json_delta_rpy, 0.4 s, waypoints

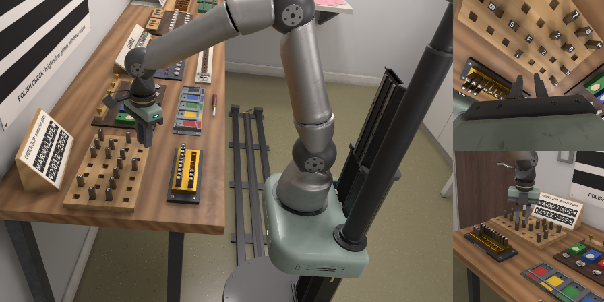R 499 -40 84, -1 0 -100, 69 -73 -1, 23. Base. Camera 351 772 687, -8 -79 -60, -99 1 11

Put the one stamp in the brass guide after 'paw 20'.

{"arm": {"position": {"x": 85.4, "y": -45.9, "z": -0.5}, "rotation": {"roll": -0.1, "pitch": -0.4, "yaw": -27.3}}, "base": {"forward": 0.0, "left": -0.2, "turn_left": 0.0}}
